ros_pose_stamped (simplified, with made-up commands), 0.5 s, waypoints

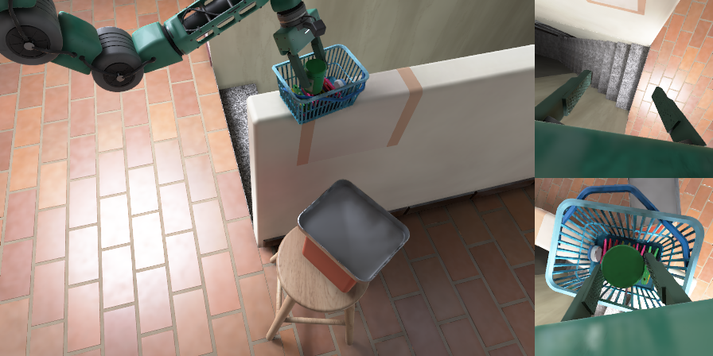R 494 -411 930, 18 -47 -87, -94 -35 0, 66. L 531 -56 1063, 14 -27 -95, -94 28 -21, 104. Base. Camera 38 -942 1596, 27 44 -86, 86 -51 1
right_pose: {position: {x: 0.4941, y: -0.4108, z: 0.9296}, orientation: {x: 0.795, y: -0.549, z: 0.213, w: 0.148}}
right_gripper: {position: 0.0660}
left_pose: {position: {x: 0.5306, y: -0.0556, z: 1.0635}, orientation: {x: 0.583, y: -0.798, z: 0.151, w: 0.025}}
left_gripper: {position: 0.1040}
base: {forward: 0.0000, left: 0.0000, turn_left: 0.000}

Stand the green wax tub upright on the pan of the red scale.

right_pose: {position: {x: 0.4958, y: -0.4172, z: 0.9148}, orientation: {x: 0.794, y: -0.549, z: 0.215, w: 0.148}}
left_pose: {position: {x: 0.5307, y: -0.0556, z: 1.0635}, orientation: {x: 0.583, y: -0.798, z: 0.151, w: 0.025}}
base: {forward: 0.0001, left: -0.0001, turn_left: 0.000}
